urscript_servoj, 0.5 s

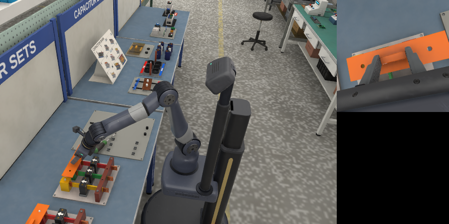R joints -31 30 79 -25 45 46, 579 236 922, 55 -2 -83, -1 -100 1, 49. Torso joints 361. Base. Camera 87 1188 1945, 6 -81 -58, -99 -13 8
servoj([-0.5446, 0.5195, 1.3838, -0.4426, 0.7819, 0.7984])
rq_move(141)
set_torso([0.361])
set_base([0.000, 0.000, 0.0000])

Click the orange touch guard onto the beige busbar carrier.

servoj([-0.5752, 0.6111, 1.2943, -0.4543, 0.7898, 0.8245])
rq_move(164)
